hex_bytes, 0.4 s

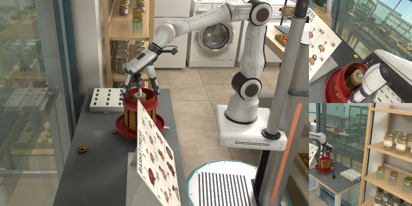R -49 665 1253, 2 99 -10, -92 -2 -38, 99, tips 22 -16 175, 21 146 177, 9 62 105, -14 57 94, -30 56 85. Base. Camera 870, 1 49 87, 100 -2 0

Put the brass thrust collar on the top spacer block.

82A8096CD8008008004AF8048178098007D0812800800800800800800800800800800800800
